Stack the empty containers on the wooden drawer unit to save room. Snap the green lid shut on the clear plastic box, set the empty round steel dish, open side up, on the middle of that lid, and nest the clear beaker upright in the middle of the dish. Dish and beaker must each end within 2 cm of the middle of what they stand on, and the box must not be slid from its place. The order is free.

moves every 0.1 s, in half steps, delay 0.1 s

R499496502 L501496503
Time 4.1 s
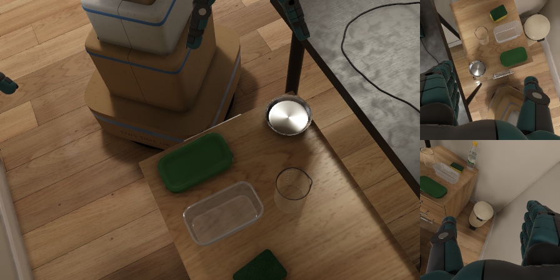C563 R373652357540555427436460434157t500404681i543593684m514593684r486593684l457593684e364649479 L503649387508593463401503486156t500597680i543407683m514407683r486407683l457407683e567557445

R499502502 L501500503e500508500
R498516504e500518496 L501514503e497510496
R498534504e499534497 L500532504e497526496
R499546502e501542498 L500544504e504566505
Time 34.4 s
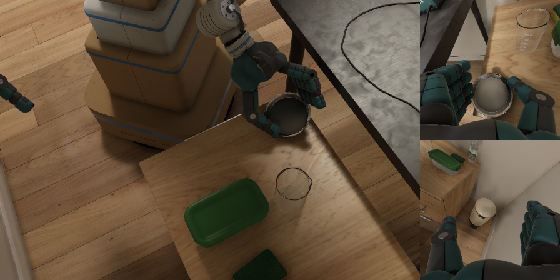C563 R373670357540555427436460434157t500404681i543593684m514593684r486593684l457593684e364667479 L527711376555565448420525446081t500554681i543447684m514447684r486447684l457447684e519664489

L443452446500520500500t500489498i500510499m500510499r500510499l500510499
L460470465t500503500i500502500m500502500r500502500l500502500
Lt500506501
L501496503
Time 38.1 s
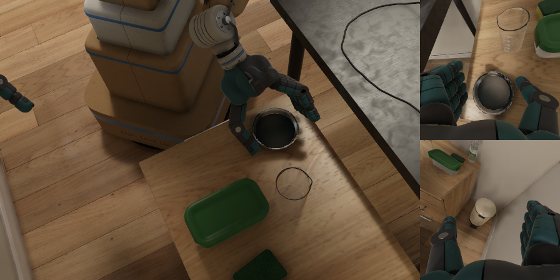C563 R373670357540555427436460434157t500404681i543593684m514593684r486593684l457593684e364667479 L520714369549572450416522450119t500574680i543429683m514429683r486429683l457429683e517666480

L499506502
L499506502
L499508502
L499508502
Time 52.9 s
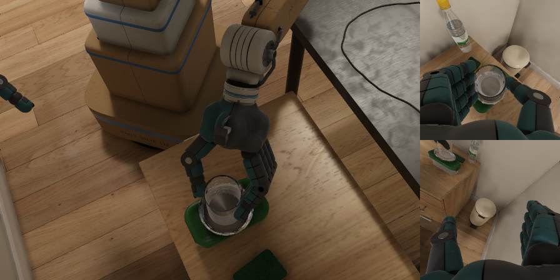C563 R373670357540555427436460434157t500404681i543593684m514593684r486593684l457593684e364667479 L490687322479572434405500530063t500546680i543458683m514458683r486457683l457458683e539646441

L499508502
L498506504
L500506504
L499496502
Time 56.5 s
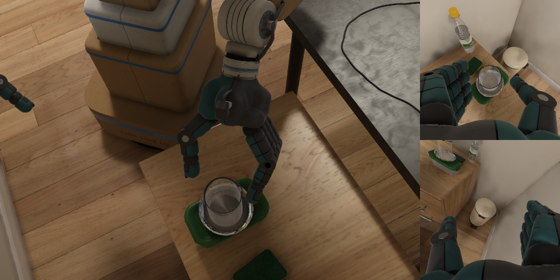C563 R373670357540555427436460434157t500404681i543593684m514593684r486593684l457593684e364667479 L492674328482572433403500526094t500562680i543442683m514442683r486442683l457442683e547638442

L499418522501484498500
L498422520500486500500
L499438515502488501500
L499456511502492501500
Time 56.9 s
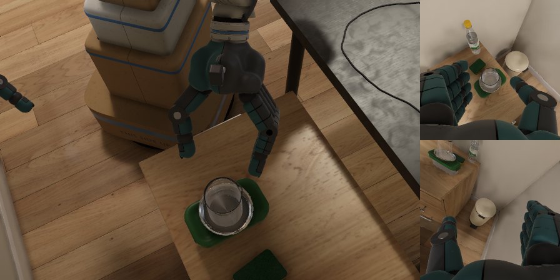C563 R373670357540555427436460434157t500404681i543593684m514593684r486593684l457593684e364667479 L492658332489572432401500516094t500562680i543442683m514442683r486442683l457442683e553627438

L499476506500496500500
hold
L499494502
hold
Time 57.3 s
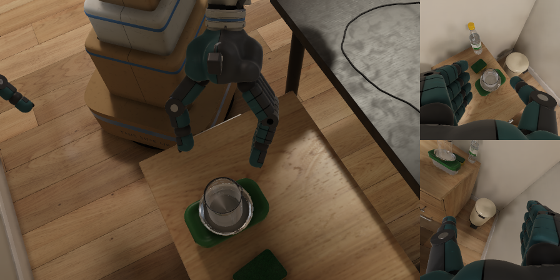C563 R373670357540555427436460434157t500404681i543593684m514593684r486593684l457593684e364667479 L492655333491573432401500512094t500562680i543442683m514442683r486442683l457442683e555623436

hold
hold
hold
hold
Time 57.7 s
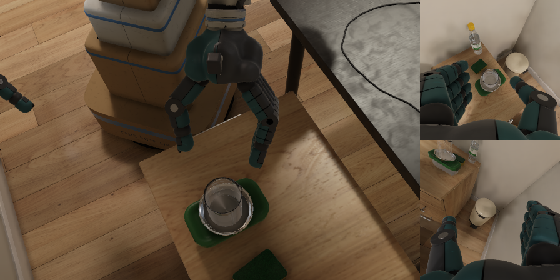C563 R373670357540555427436460434157t500404681i543593684m514593684r486593684l457593684e364667479 L492654333491573432401500513094t500562680i543442683m514442683r486442683l457442683e555623436

hold
hold
hold
hold
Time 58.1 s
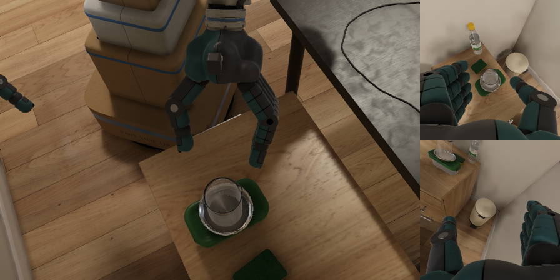C563 R373670357540555427436460434157t500404681i543593684m514593684r486593684l457593684e364667479 L492654333491573432401500513094t500562680i543442683m514442683r486442683l457442683e555623436

done
